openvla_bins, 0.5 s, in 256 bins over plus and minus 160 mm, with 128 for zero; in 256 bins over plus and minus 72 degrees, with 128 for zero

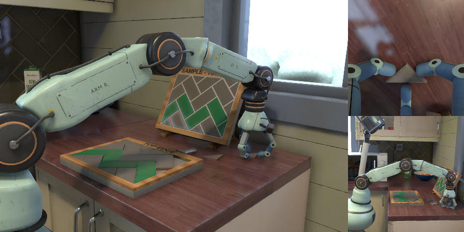R 247 128 1051, -1 97 22, -97 -6 22, 36, tips 0 -26 133, 22 13 133, -22 13 133. Base. Camera 359, 1 -98 -22

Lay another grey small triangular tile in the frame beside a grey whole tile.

128 128 128 128 128 128 38 128 134 128 121 125 128 134 125 128 128 128 128
